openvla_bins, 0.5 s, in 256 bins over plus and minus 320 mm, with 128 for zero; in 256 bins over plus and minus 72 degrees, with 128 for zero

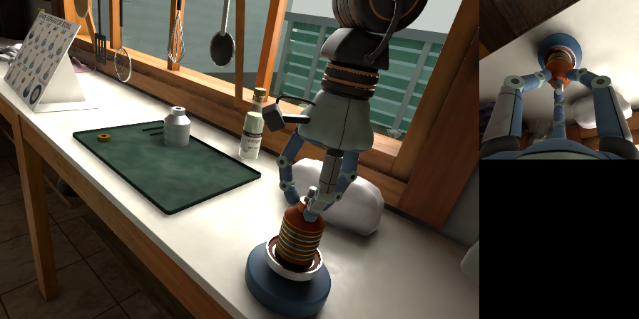R 96 57 406, -18 90 39, 11 -38 92, 30, tips 0 -23 147, 20 11 147, -20 11 147. Base. Camera 351, 16 -90 -41

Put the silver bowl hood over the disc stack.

129 121 125 128 128 128 91 128 124 128 131 130 128 125 130 128 128 128 128
